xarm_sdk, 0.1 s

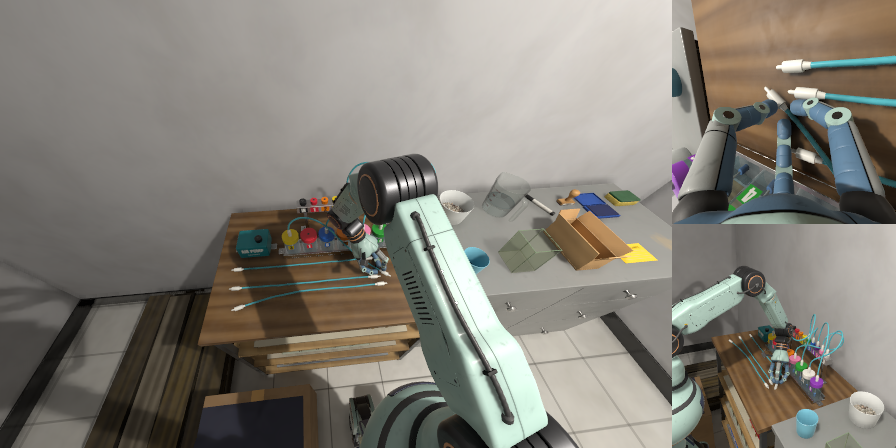R 442 8 820, -34 -49 -80, 46 65 -60, 18, tips 0 -17 147, 15 9 146, -15 9 147. Base. Head -6 50. Camera 47 202 1552, 64 -7 -77, -11 -99 0
arm.set_servo_cartesian([441.9, 7.8, 820.3, -143.2, 0.3, 144.8])
arm.set_gripper_position(109)
arm.move_thumb(0.0, -17.2, 146.6)
arm.move_index(14.8, 8.6, 146.3)
arm.move_middle(-14.6, 8.6, 146.5)
base.move(0.0, 0.0, 0.0)
head.move(-6.0, 49.9)

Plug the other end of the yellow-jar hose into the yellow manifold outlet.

arm.set_servo_cartesian([441.1, 6.4, 815.0, -143.5, 0.4, 144.9])
arm.set_gripper_position(111)
arm.move_thumb(0.0, -17.1, 146.7)
arm.move_index(15.1, 8.9, 146.5)
arm.move_middle(-14.9, 8.9, 146.7)
